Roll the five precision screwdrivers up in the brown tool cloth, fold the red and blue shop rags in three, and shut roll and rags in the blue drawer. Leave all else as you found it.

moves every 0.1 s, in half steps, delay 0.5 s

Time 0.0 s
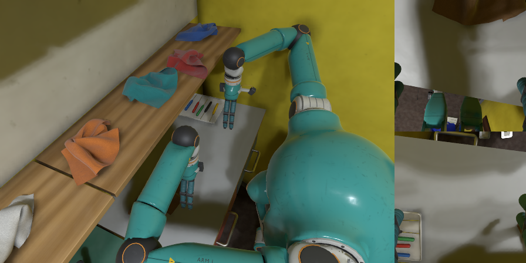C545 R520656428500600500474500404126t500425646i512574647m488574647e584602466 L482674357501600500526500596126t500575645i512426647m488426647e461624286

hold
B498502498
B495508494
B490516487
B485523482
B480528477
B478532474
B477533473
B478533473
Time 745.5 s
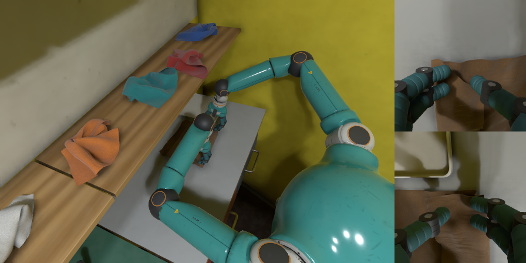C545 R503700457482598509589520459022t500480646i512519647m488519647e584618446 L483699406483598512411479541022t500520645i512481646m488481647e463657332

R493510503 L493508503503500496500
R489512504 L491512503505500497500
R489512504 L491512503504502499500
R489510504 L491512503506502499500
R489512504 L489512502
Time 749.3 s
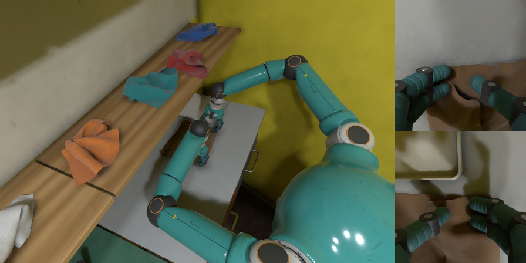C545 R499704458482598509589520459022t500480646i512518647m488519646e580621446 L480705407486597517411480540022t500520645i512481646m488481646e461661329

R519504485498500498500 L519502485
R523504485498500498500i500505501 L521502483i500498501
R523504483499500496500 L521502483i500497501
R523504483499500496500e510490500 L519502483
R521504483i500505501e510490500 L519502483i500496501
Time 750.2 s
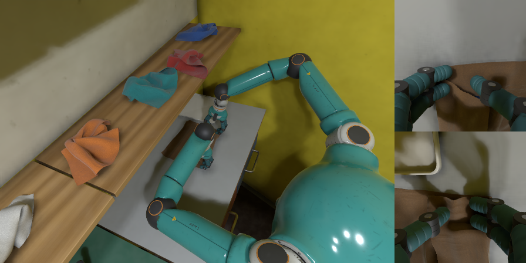C545 R504704454484598508589518459022t500480646i512518646m488519646e583620446 L485705403485597518411479540021t500520645i512483646m488481646e460662327

R523504483498500498500 L521500483i500494502e498494498
R521504483499500496500 L519502483e496488497
R521504483499500496500 L519502485e496486497
R523506483 L521502485e496488499
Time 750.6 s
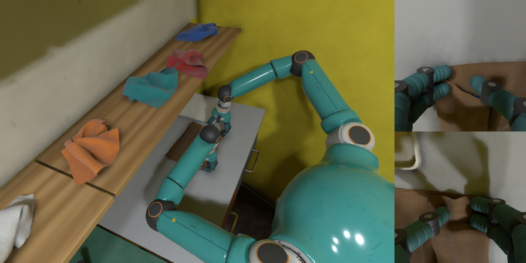C545 R508704450486599506590515459022t500480646i512519646m488519647e585618446 L490705399485597518411479540021t500520645i512483646m488481646e460663327

R523506483498500498500 L521502485e498494500
R523504483497500495500m500502500 L521504483i500495502
R518504487 L516502486
R511504492i500505502 L511502492
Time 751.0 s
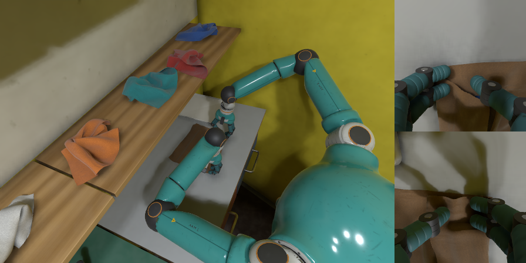C545 R513704447488599506590513459022t500480646i512519647m488519647e588616446 L494705395485597517411479540022t500520645i512481646m488481646e460662326

R507504497
hold
Ri500505501 L500504500
Li500494502
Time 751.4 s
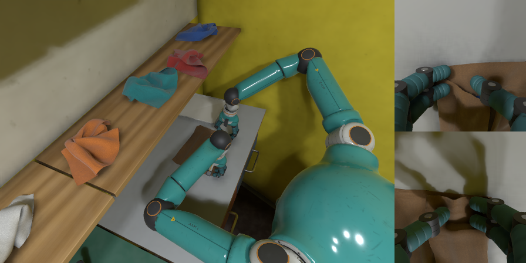C545 R517704443490599505591511459022t500480646i512518647m488519647e591615447 L498705392485597517411479540022t500520645i512482646m488481646e459660326

R502502500t500496500i500510501m500505500 L500500500t500504500i500490501m500496500
R500490500i500510501 L498486502i500489501e496476499
R495476503t500497500i500510501 L491472505i500489501e492454499
R483466507501500504500i500503500m500501500 L477464517i500498500e492456499
R468468511503500507500i500497499m500499500 L463468527502500502500i500504499
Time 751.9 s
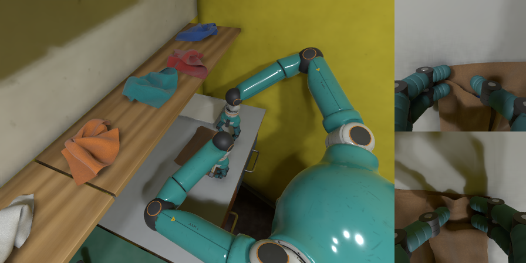C545 R518704442491599504591510459023t500480646i512519647m488520647e592615447 L500705391486597517411480540022t500520645i512482647m488481646e459661326

R453476517506502511500i500495499 L452478537504502503500
R442486521508502515500i500495499e475496494 L443488542506502503500i500504499
R440494521506502515500 L440494545504500503500i500502500
R438498521506502513500 L440496545503500505500
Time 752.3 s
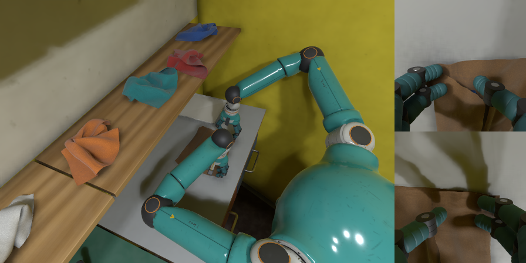C545 R518701443491599504591510459033t500476646i512528648m488524647e592614446 L499701391485597517411480540032t500524645i512471648m488478646e459656326

R438506521505504507500 L440504543500500502500
R438508521502508502500 L437506541498500498500
R438510521500510500500e440518484 L437510541497500495500
R440510521500510500500e442520483 L441510539
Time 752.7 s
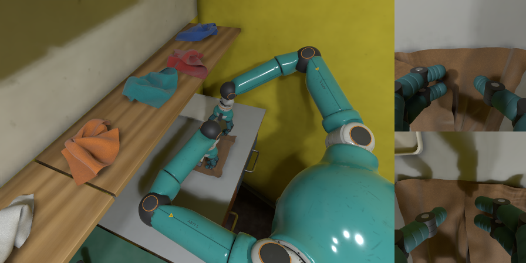C545 R507696446482598508589520459031t500476646i512524647m488523647e589613445 L488697399484597520411477540030t500524645i512476647m488477646e458652326

R451508516500508502500e454516485 L454508533498500498500
R468504511500506502500 L466504521
R485504506 L484504512
hold
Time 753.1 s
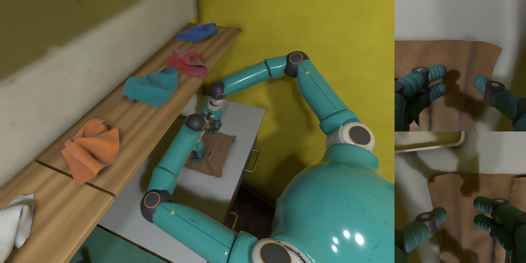C545 R494698451478597511586524455030t500476646i512523646m488523647e579616444 L474697409484597519411478540030t500524645i512477647m488477646e459651328

hold
hold
R502502502499498496500 L498502498496500497500
R501506504497498493500 L496506497493500495500
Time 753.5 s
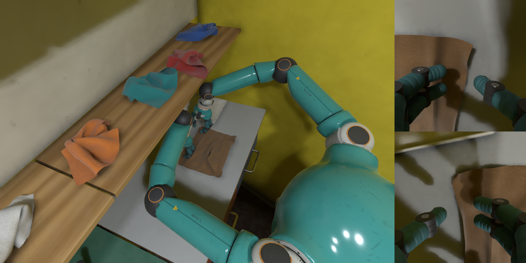C545 R485699454479597512584524451030t500476646i512523646m488523647e569620441 L465699415486598517411480541030t500524645i512477647m488477646e461651331

R501512504496496489500 L496510497491502494500
R503514505494496487500 L496514497491504493500
R503514505492496487500 L496514499489502490500
R501514504492496487500 L496514499489500490500
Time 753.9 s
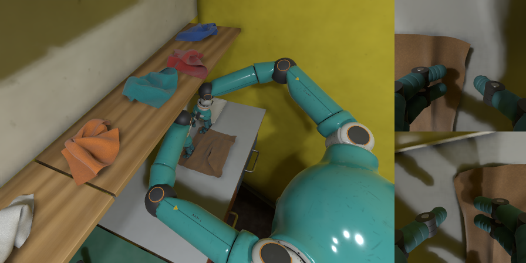C545 R485699454479597512584524451030t500476646i512523646m488523647e568620440 L465699415486597518411480541030t500524645i512477647m488477646e461651331

R499516504492498485500 L496514499489500490500
R498514502492500485500 L498516500491500491500
R498512500494500489500 L498512502493500491500
R498508500495500493500 L500508500495500493500
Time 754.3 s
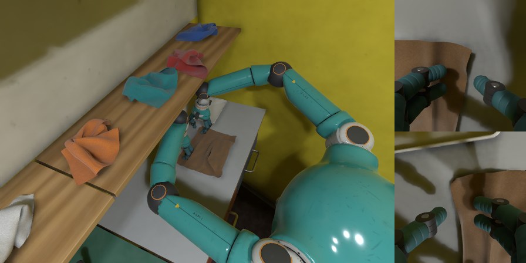C545 R485701455487599508587515452030t500476646i512523646m488523647e565623440 L464701414491599511411487543030t500524645i512477647m488477646e463651333

R500504500497500495500 L500504500
hold
hold
hold
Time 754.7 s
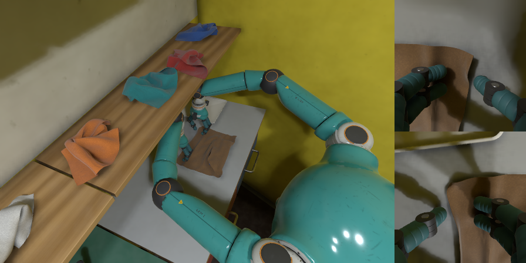C545 R485704455497600501588503453030t500476646i512523646m488523647e559629437 L464704414499600504410497544030t500524645i512477647m488477646e466652337

Ri500501501
hold
L500502500
hold
hold
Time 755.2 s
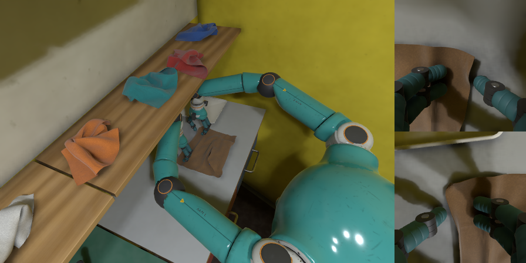C545 R485705455500600499588500453030t500476646i512523646m488523647e556631435 L464705414501600503410500544030t500524645i512477647m488477646e467652338

hold
L500502500
hold
Ri500502501
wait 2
R502502500t500505500i500495500m500495500 L500502500t500495500i500505500m500504500
L502502500
R502502500t500505500i500495500m500495500 L502502498t500495500i500505500m500504500
R502502500t500505500i500495500m500495500 L502502498t500495500i500505500m500505500
R502502498t500505500i500495500m500495500 Lt500495500i500505500
R502502498t500505500i500495500m500495500 L502502500t500495500i500505500m500505500
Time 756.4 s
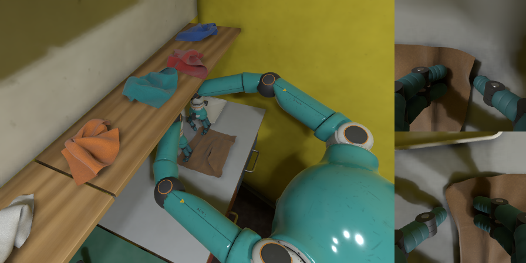C545 R485705455500600500588500453030t500476646i512522647m488523647e556631435 L464706414501600503410500544030t500524645i512477647m488477646e467652338

R502502498t500505500i500495500m500495500 L502502498t500495500i500505500m500505500
R502502500t500505500i500496500m500495500 L502502498t500495500i500504500m500505500
R502502500t500505500i500496500m500495500 Lt500495500i500504500m500505500
R504502499t500505500i500496500m500495500 L502502500t500495500i500504500m500505500
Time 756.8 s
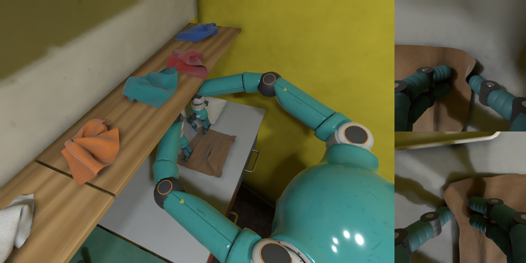C545 R486705455500600500588500453018t500482646i512517646m488517647e557631436 L465706414501600503410500544019t500518645i512483646m488482646e466653338

Rt500505500i500496500m500495500 L502502498t500495500i500504500m500505500
Rt500505500i500495500m500495500 L502500498t500495500i500504501m500505500
R502502500t500506500i500495500m500494500 L502502498t500495500i500504501m500505500
R504502499t500506499i500495500m500494499 L502502500t500495500i500504500m500505500
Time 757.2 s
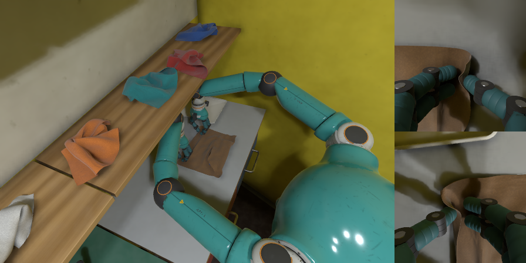C545 R487705454500600500588500453006t500488646i512511646m488511647e557630436 L465706413501600503410500544007t500512645i512488646m488488647e466653337

R504504499i500494499m500495499 L502502498i500506500m500506500
R504504499t500505498i500496499 Lt500497498i500502499m500503498
Rt500509496i500494497m500494497 L502504500t500492496i500505498m500506497
Rt500510496i500493497m500494497 Lt500489495i500507497m500508496
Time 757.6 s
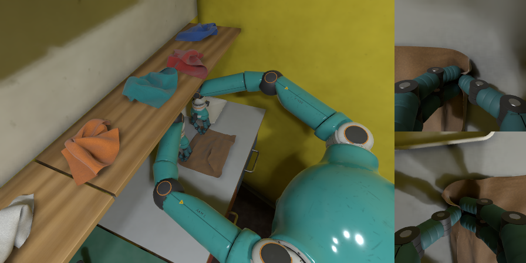C545 R487705454500600500588500453000t500493646i512507647m488506647e558630437 L466706413501600503410500544000t500507646i512493646m488493647e466653337

hold
Rt500509496 Li500505498
R502502502502500500500 L500502498
R504498499505500507500 L505494497505500505500
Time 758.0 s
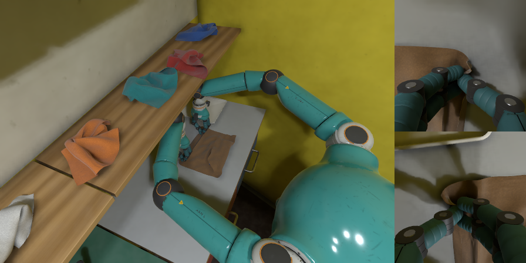C545 R488705454500600500588500453000t500494647i512505648m488503647e559629437 L466705413501600503410500544000t500506647i512496647m488495648e466653337

R509490497510500516500e540466516 L509488495511500510500e488500488
R513484496511500520500e550458518 L509482493514502512500e478496472
R511480492511500520500 L511480494514502514500
R513488492509500518500 L511484492514500514500
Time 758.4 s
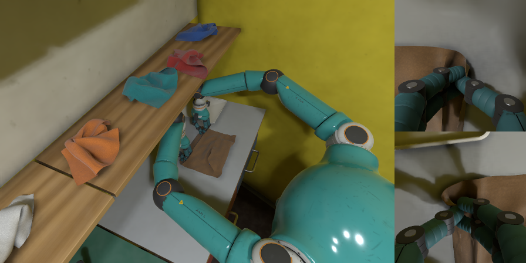C545 R488705454500600500588500453000t500495647i512505647m488501646e559629437 L466706413501600503410500544000t500503645i512498646m488495647e466653337

R507480495509500520500 L509478495514500512500
R507492497 L505490495
R503496496501500504500
Ri500496498 L500500502500500500500
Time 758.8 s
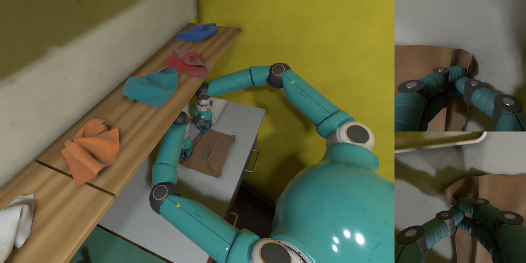C545 R489703454490599506588511454000t500496646i512504647m488502646e566623440 L468703412495599509411491544000t500502645i512497647m488498646e463652333

L500500502
L500500500t500504500i500499500m500498500
Rt500498500i500502500m500502500
R498502500 Lt500503500i500499500m500499500
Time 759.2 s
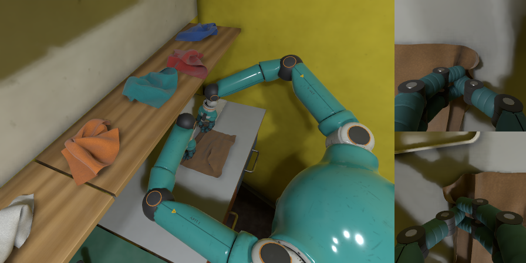C545 R491700452479597512586524455000t500497646i512502646m488502646e574619443 L470700411486598518412480543000t500502645i512497647m488498646e460652329

Ri500501500 Lt500499499i500501499m500501499
Lt500499500m500501500
hold
Rt500500499 Lt500499500
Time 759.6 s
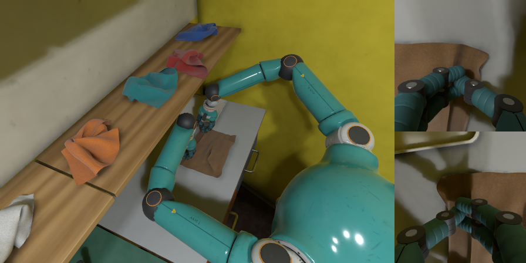C545 R491700452478597512586525455000t500497646i512502647m488502646e574619443 L469700411486597518412480543000t500502645i512497647m488497646e460651329

Lt500501500i500499500m500499500
Ri500499500m500499500
Rt500501500
Lt500500499i500501500
Lm500500499
Rt500501500m500501500 Lt500499500
Rt500500499i500501500 Lt500499500
Rt500499500m500501500 Lm500500501
Rt500500499
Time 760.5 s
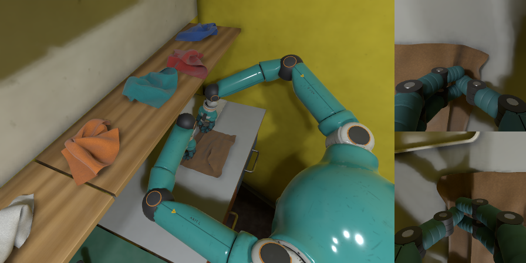C545 R491700452478597512586525455000t500495645i512503646m488503646e574619443 L469700411486598518412480543000t500504644i512497646m488497646e460652329

Rt500501499i500499500m500499500
Lt500501500i500500499m500499500
Li500499500
hold
Rm500501500 Lt500500499i500500501
Li500501500
Li500501500
Li500500499
hold
Li500499500
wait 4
Ri500500499
hold
Rm500499500
hold
Rt500498500i500503501m500503501 L498500502498500500500t500503501i500497501m500496501
R496502501499500496500t500489500i500512501m500512501 L493502505496502497500t500512502i500488502m500487502
R491502505495502493500t500482501i500515501m500518501 L489504506495504495500t500520502i500480502m500483501
R489504504493502491500t500483500i500518500m500518500 L485504508493504495500t500518501i500482501m500482501
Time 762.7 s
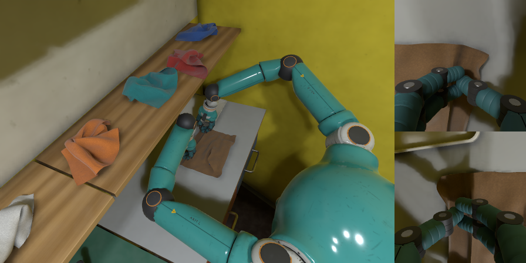C545 R491700452478597512586525455000t500495645i512503646m488503646e574619443 L469700411486598518412480543000t500504643i512497646m488497646e460652329

R489504504496502489500t500489500i500512500 L482504509493504495500i500489500m500489500
R489506504496502489500m500506500 L484504510493504495500t500504500
R489506504495502491500t500499500m500502500 L487504508491502494500
R493506503493500491500 L491506507491502494500
R496506501494500489500i500499500 L495508503493502493500t500499500i500500499
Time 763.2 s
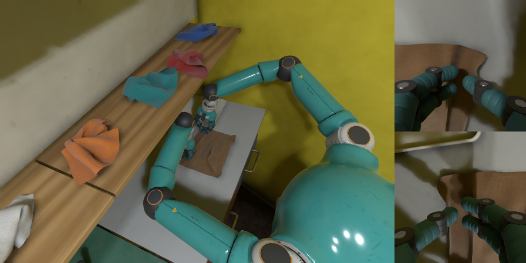C545 R490700452481598510586522454009t500486645i512512646m488512647e572620442 L468700412488598515412483545012t500515645i512487647m488487647e461651330

R498508502496500489500i500499500 L498510502493500493500m500501500
R498508502495500491500 L498510502491500493500i500501500
R498508502493500491500 L500508502491500493500t500499500i500501500
R500510502494500489500 L500508502493500493500
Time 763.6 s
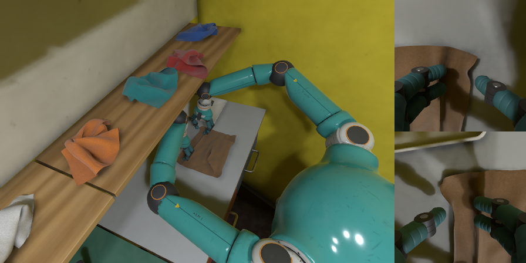C545 R488702453488599507587513452031t500475645i512523647m488523647e566623440 L465701414493599510413489548033t500526646i512476647m488476647e463651334

R498510500496500489500 L498508502493500493500
R498508500495500491500 L498508500493500495500
R500504500497500493500 L500506500495500495500
R500502500
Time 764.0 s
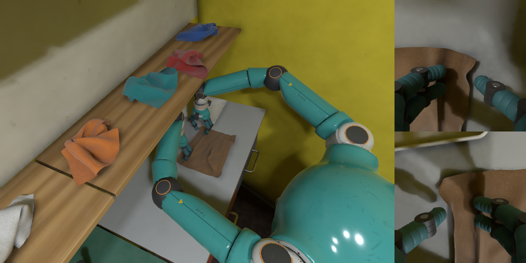C545 R487703453496600502587505451031t500475645i512523646m488523647e561627438 L464703414499600504413497549032t500525646i512476646m488476647e466651338

hold
Rt500501501
hold
hold
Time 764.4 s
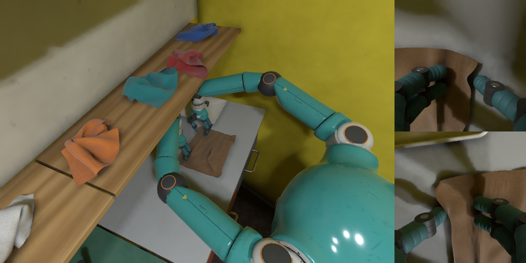C545 R487705453503600498587496451031t500475645i512523646m488523647e556631435 L464705414504600498413504549030t500524646i512477647m488477647e469651341

L498502500
hold
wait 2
L500502500
hold
